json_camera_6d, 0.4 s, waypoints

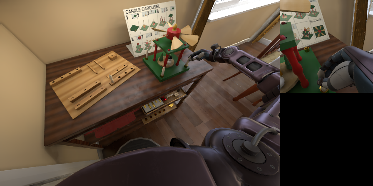R 326 -221 609, -69 22 69, 30 -79 54, 8, tips 12 28 105, 20 49 106, 5 48 105, -9 34 52, -18 33 48. Base. Camera 484, 0 -54 -84
{"arm": {"position": [0.326, -0.221, 0.609], "rotation": [-0.661, -0.580, -0.476, 0.297, -0.785, 0.543], "gripper": 0.008, "thumb": [0.012, 0.028, 0.105], "index": [0.020, 0.049, 0.106], "middle": [0.005, 0.048, 0.105], "ring": [-0.009, 0.034, 0.052], "little": [-0.018, 0.033, 0.048]}, "base": [0.000, 0.000, 0.000]}

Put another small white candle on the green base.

{"arm": {"position": [0.326, -0.219, 0.613], "rotation": [-0.662, -0.580, -0.475, 0.297, -0.785, 0.544], "gripper": 0.013, "thumb": [0.012, 0.024, 0.105], "index": [0.020, 0.053, 0.106], "middle": [0.005, 0.052, 0.105], "ring": [-0.008, 0.034, 0.053], "little": [-0.018, 0.033, 0.048]}, "base": [0.000, 0.000, -0.001]}
